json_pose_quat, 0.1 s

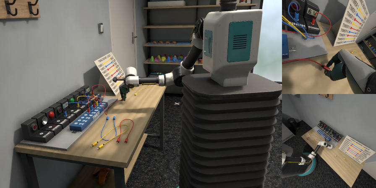R 448 -526 754, 1 1 -100, 36 -93 0, 1, tips 15 35 124, 16 57 126, 6 45 63, -10 42 56, -22 41 51. Base. Camera 455 934 1307, -8 -94 -34, -99 10 -3
{"arm": {"position": [0.448, -0.526, 0.754], "rotation": [0.002, -0.983, -0.185, -0.004], "gripper": 0.001, "thumb": [0.015, 0.035, 0.124], "index": [0.016, 0.057, 0.126], "middle": [0.006, 0.045, 0.063], "ring": [-0.010, 0.042, 0.056], "little": [-0.022, 0.041, 0.051]}, "base": [0.000, 0.000, 0.000]}

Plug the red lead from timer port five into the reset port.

{"arm": {"position": [0.445, -0.519, 0.754], "rotation": [0.000, -0.995, -0.102, 0.000], "gripper": 0.000, "thumb": [0.016, 0.045, 0.121], "index": [0.018, 0.048, 0.123], "little": [-0.021, 0.041, 0.051]}}
